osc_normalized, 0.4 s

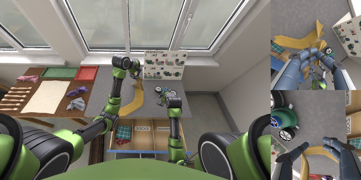R 465 -201 881, 24 20 -95, -94 29 -17, 36, tips 0 -27 145, 12 26 146, -12 26 146. L 578 -10 1050, 14 -15 -98, 68 -71 21, 0, tips 0 6 145, 12 -4 146, -12 -4 146. Base. Head 0 57. Camera 103 -1 1601, 54 0 -84, 0 -100 0

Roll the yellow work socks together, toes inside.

[0.000, 0.000, 0.000, 0.000, 0.000, 0.000, 0.43, 0.000, 0.000, 0.000, 0.000, 0.000, 0.000, 0.000, 0.000, 0.000, 0.116, -0.047, 0.094, -0.014, -0.016, -0.030, 1.00, 0.000, 0.000, 0.000, 0.000, 0.000, 0.000, 0.000, 0.000, 0.000, 0.000, 0.000, 0.000, 0.000, 0.000]
